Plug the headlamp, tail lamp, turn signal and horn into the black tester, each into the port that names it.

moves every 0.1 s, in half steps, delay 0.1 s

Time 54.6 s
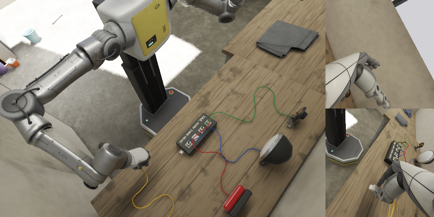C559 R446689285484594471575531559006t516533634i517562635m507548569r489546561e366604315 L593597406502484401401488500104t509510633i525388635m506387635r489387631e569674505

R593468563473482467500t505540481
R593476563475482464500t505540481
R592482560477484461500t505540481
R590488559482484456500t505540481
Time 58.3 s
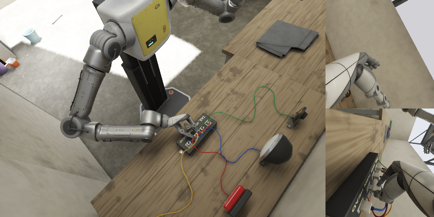C559 R506702321564549441571492570006t516533634i517562635m507549567r489547560e373664324 L593597406502484401401488500104t509510633i525388635m506387635r489387631e569674505

R495502504t505540481
R494502506t505540481
R494502506t505540481
R495502504t505540481
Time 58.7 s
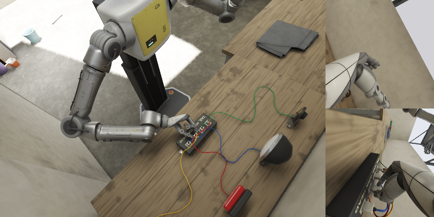C559 R505703322564549441571492570006t516533634i517562635m507549567r489547560e372664325 L593597406502484401401488500104t509510633i525388635m506387635r489387631e569674505

R496504502t505540481
Rt505540481
R500504500t505540481
Rt505540481
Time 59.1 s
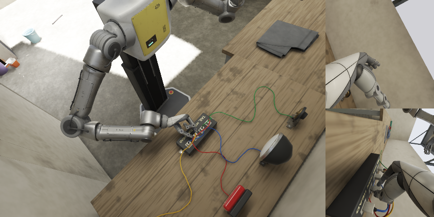C559 R505703322564548441571492570006t516533634i517562635m507549567r489547560e372664325 L593597406502484401401488500104t509510633i525388635m506387635r489387631e569674505

R500504500t505540481
Rt505540481
Rt505540481
Rt505540481
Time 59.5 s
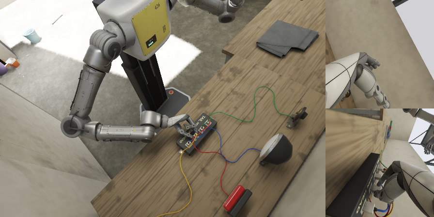C559 R505704322564548441571492570006t516533634i517562635m507549567r489547560e372664325 L593597406502484401401488500104t509510633i525388635m506387635r489387631e569674505

R499506502t506546475i510457472
R499508502t506547474i510456471
R499510502t506547474i510455470
R499510502t506546475
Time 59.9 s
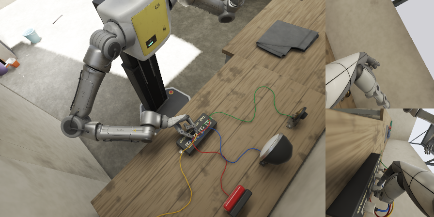C559 R505704321564548441571492570006t516534633i517563635m507549567r489547560e372665325 L593597406502484401401488500104t509510633i525388635m506387635r489387631e569674505

R499512502t506546475
R501514503t506546475
R501516503t506545475
R499518502t506546475
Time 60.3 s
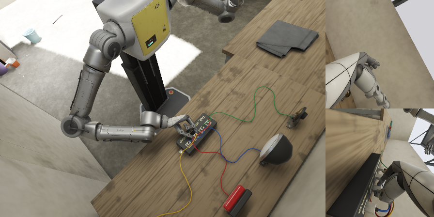C559 R505704321565548440571492570006t516534633i517563635m507549567r489547560e372665325 L592597407502484401401488500104t509510633i525388635m506387635r489387631e569674505

R499520502t506546475
R502520501t506546475
R502518501t506545475
R501516503t506546475
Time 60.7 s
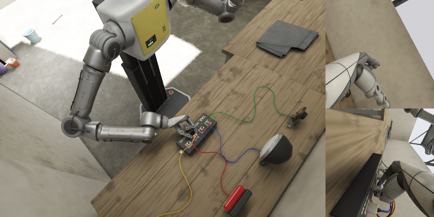C559 R505706321565548440571492570006t516534633i517563635m507549567r489547560e372665325 L593597406502484401401488500104t509510633i525388635m506387635r489387631e569674505

R502518501t507546475
Rt507546475
Rt507546475
Rt507546475
Rt507546475
R502512501t507546475
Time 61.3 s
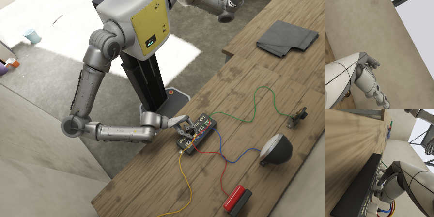C559 R505706321565547440570492571006t516534633i517563635m507549567r489547560e372665325 L592597407502484401401488500104t509510633i525388635m506387635r489387631e569674505

R501502503t507546475e503496495
R502496501t507546475
R502494501t506546475
R501494503t506546475i510454469
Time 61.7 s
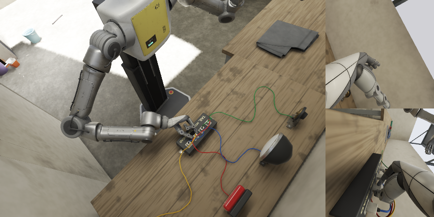C559 R505705321564549441571493570005t516534633i517563635m507549567r489547560e372664325 L593597406502484401401488500104t509510633i525388635m506387635r489387631e569674505

R501494503t506545475
Rt506545475
Rt506545475
Rt506545475
Rt503525491i505473489
R501498503t500499500i500499500
R500498504i501501500
R497496505
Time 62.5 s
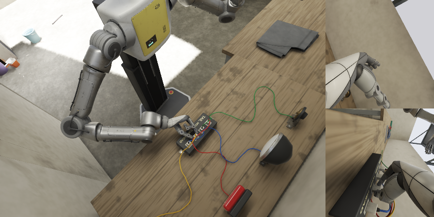C559 R505705321564549441571492570007t516533634i517563636m507549567r489547560e372664325 L593597406502484401401488500104t509510633i525388635m506387635r489387631e569674505

R492492509t500501499i500501499
R484488516
R469476521t499497500i499505500m500500501
R451462524t499493501i499509501m500500502r500498505
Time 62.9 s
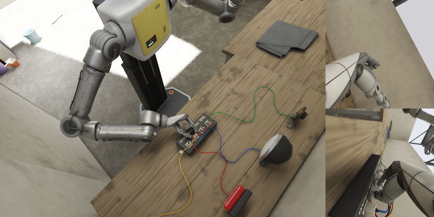C559 R504704323564549441571492570009t516532633i517565635m507549567r489547560e371664326 L593597406502484401401488500104t509510633i525388635m506387635r489387631e569674505

R427446505t498491501i499511501m500498507e436420501
R404434473t498490500i499511500m500498509r500499506e430344477
R396430444t499490500i500511500m500500507r500499506
R399434423t498490500i500511500m500500506e484242457
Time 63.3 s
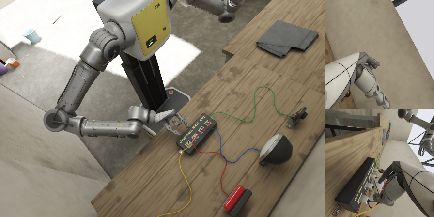C559 R489694323564549441571492570023t514523634i516577636m507547574r489545566e358647327 L593597407502484401401488500104t509510633i525388635m506387635r489387631e569674505

R413444420r500499503e519264472
R431456433e552304480
R450468447
R466480463e578394479
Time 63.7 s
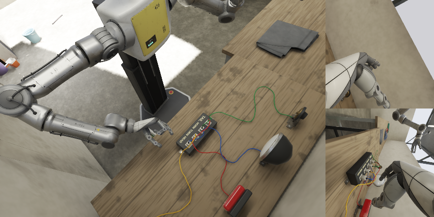C559 R471682308564550442570492571038t512513634i516588636m507547580r489544571e360598320 L593597406502484401401488500104t509510633i525388635m506387635r489387631e569674505

R480488479e552442487
R488492488
hold
hold
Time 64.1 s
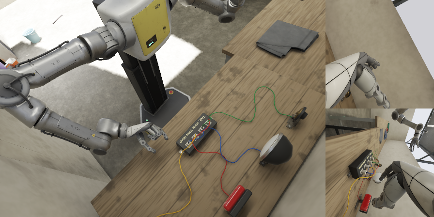C559 R467680303564549441570492571038t512513634i516588636m507547580r489544571e373582317 L593597406502484401401488500104t509510633i525388635m506387635r489387631e569674505

hold
hold
hold
hold
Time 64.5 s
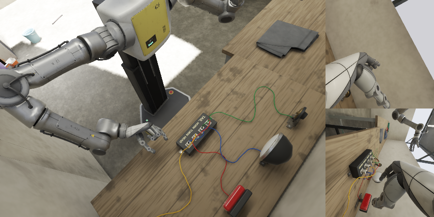C559 R467680303564549441571492570038t512513634i516588636m507547580r489544571e373582317 L593597406502484401401488500104t509510633i525388635m506387635r489387631e569674505

hold
hold
hold
hold
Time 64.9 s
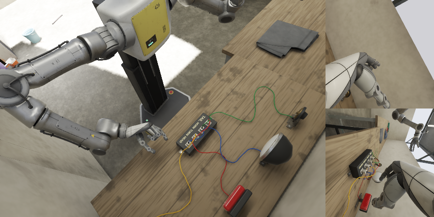C559 R467680303564549441571492570038t512513634i516588636m507547580r489544571e372582317 L593597406502484401401488500104t509510633i525388635m506387635r489387631e569674505

hold
